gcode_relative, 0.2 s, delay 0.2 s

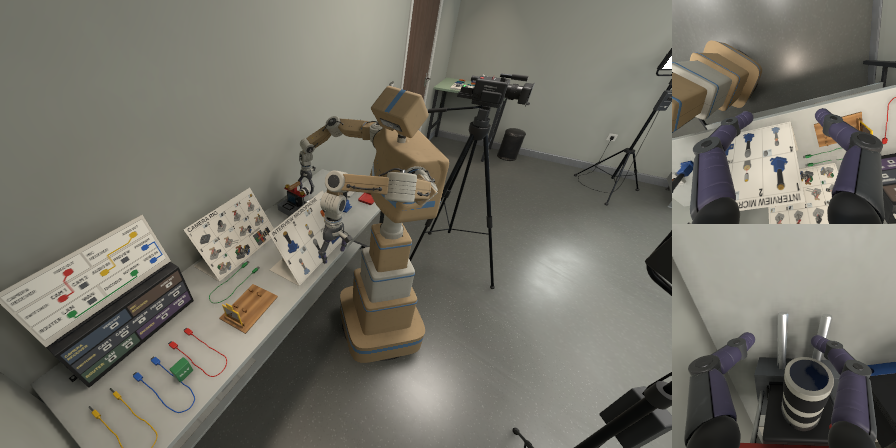R 409 -510 915, 6 4 -100, -64 77 -1, 67, tips 0 -43 147, 0 40 147. L 398 395 1198, 0 0 -100, 83 55 0, 73, tips 0 45 146, 0 -45 147. Base. Camera 555 1236 2033, -15 -76 -63, -98 19 0

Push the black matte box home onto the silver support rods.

T1 G91 G1 X-2.3 Y9.4 Z12.4 A0.0 B0.0 C0.7 S119.1
T1 M100 (thumb) 0.0 -1.1 -0.3
T2 G91 G1 X0.0 Y0.0 Z0.0 A0.0 B0.0 C0.0 S73.8
